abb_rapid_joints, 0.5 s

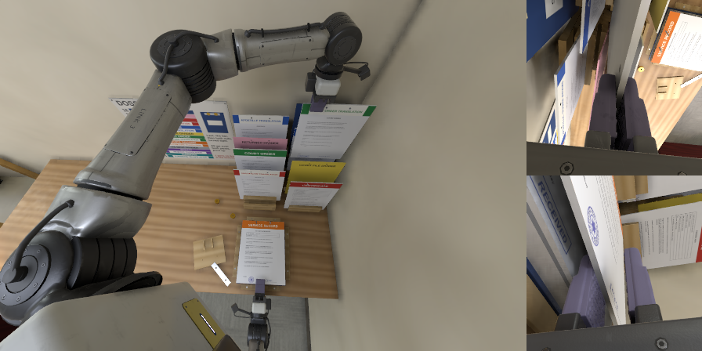R joints -30 -3 -21 65 -29 46 -85, 161 18 54, 77 63 -8, 6 5 100, 20. L joints 100 31 -95 72 99 -93 -10, 637 212 581, -1 0 -100, -77 -64 1, 4. Torso joints 599. Base. Head 42 62. Camera 208 43 949, 35 31 -88, 67 -74 0
T_ROB_R: MoveAbsJ [-29.7,-3.5,-20.8,64.6,-29.1,46.2,-84.9], vmax, fine, tool0;
T_ROB_R: g_MoveTo 19.7;
T_ROB_L: MoveAbsJ [100.3,31.1,-95.3,71.9,98.9,-92.9,-9.9], vmax, fine, tool0;
T_ROB_L: g_MoveTo 3.8;
Set_torso [599.0];
Set_base [0.0,0.0,0.0];
Set_head [41.9,62.0];

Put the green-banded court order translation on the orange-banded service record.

T_ROB_R: MoveAbsJ [-32.6,-1.3,-20.7,68.0,-28.6,48.7,-84.2], vmax, fine, tool0;
T_ROB_R: g_MoveTo 19.6;
T_ROB_L: MoveAbsJ [107.9,32.2,-92.9,78.6,102.1,-99.6,-3.7], vmax, fine, tool0;
T_ROB_L: g_MoveTo 0.0;
Set_torso [599.8];
Set_base [-0.1,-0.1,0.0];
